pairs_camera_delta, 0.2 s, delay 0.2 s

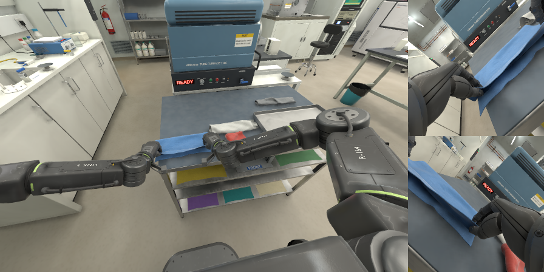R 11 42 633, -15 37 92, -33 -89 30, 2, tips 13 33 104, 17 47 105, 4 48 105, -10 46 102, -24 48 92. L -198 74 602, -1 35 94, 2 94 -35, 0, tips 13 -35 106, 18 -45 106, 3 -42 106, -11 -42 102, -23 -42 92. Base. Camera 506, 0 -69 -72

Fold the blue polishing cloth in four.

R: position x=+1 y=+4 z=-3 rotation rx=-8.1 ry=+3.8 rz=-0.7 grip=+18 thumb thumb_x=+0 thumb_y=-10 thumb_z=+0 index index_x=+0 index_y=+8 index_z=+0 middle middle_x=+0 middle_y=+8 middle_z=+0 ring ring_x=+0 ring_y=+10 ring_z=+0 little little_x=+0 little_y=+10 little_z=+0 | L: position x=+1 y=+3 z=-3 rotation rx=-8.7 ry=-1.4 rz=-1.6 grip=+9 thumb thumb_x=+0 thumb_y=+5 thumb_z=-2 index index_x=-1 index_y=-4 index_z=-1 middle middle_x=+0 middle_y=-7 middle_z=-1 ring ring_x=+0 ring_y=-7 ring_z=+0 little little_x=+0 little_y=-7 little_z=+0 | base forward=+0 left=+0 turn_left=+0.0
